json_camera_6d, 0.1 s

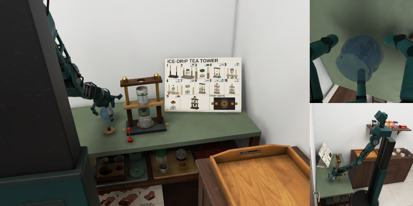R -260 53 1396, 6 66 75, -47 68 -56, 93, tips 0 -55 152, 47 27 153, -48 28 152. Base. Camera 743, -7 -88 -47
{"arm": {"position": [-0.260, 0.053, 1.396], "rotation": [0.880, 0.317, -0.355, -0.472, 0.678, -0.564], "gripper": 0.093, "thumb": [0.000, -0.055, 0.152], "index": [0.047, 0.027, 0.153], "middle": [-0.048, 0.028, 0.152]}, "base": [0.000, 0.000, 0.000]}

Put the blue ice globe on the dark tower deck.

{"arm": {"position": [-0.260, 0.054, 1.397], "rotation": [0.879, 0.318, -0.356, -0.473, 0.678, -0.562], "gripper": 0.094, "thumb": [0.000, -0.055, 0.152], "index": [0.048, 0.027, 0.153], "middle": [-0.047, 0.027, 0.153]}, "base": [0.000, 0.000, 0.000]}
